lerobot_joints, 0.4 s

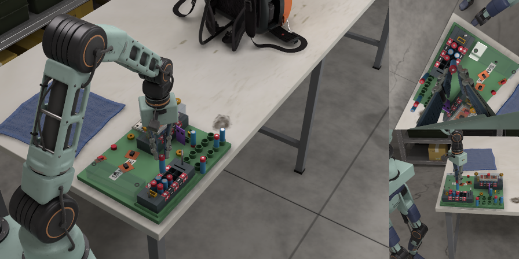R joints -18 20 10 116 -5 44 -38, 409 188 1021, 1 0 -100, -93 36 -1, 16. Torso joints 423. Base. Camera -101 -791 2066, 40 64 -66, 84 -54 0
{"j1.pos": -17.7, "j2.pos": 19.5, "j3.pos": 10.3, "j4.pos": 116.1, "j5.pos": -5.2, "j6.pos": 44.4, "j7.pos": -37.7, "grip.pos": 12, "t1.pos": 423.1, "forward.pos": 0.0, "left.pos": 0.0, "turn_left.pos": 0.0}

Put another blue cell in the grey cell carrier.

{"j1.pos": -18.9, "j2.pos": 26.1, "j3.pos": 9.2, "j4.pos": 117.3, "j5.pos": -7.5, "j6.pos": 37.1, "j7.pos": -35.7, "grip.pos": 8, "t1.pos": 423.1, "forward.pos": -0.2, "left.pos": 0.0, "turn_left.pos": 0.0}
